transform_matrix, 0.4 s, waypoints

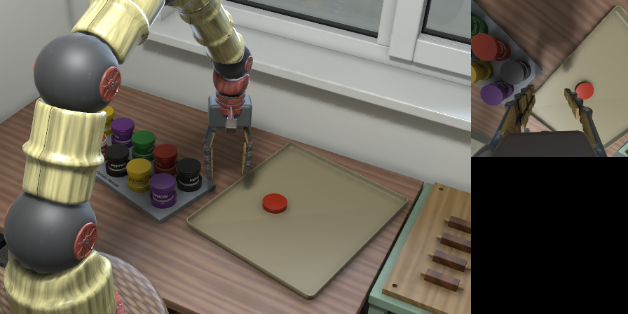R 600 214 106, -2 1 -100, 76 -64 -2, 68. Base. Camera -318 -705 1117, 57 56 -60, 71 -70 2
matrix: 0.644 0.765 -0.019 0.600 0.765 -0.644 0.008 0.214 -0.006 -0.019 -1.000 0.106; gripper: 0.068
base: 0.000 0.000 0.000

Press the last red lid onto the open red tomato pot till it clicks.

matrix: 0.644 0.765 -0.014 0.661 0.765 -0.644 0.002 0.128 -0.007 -0.012 -1.000 0.067
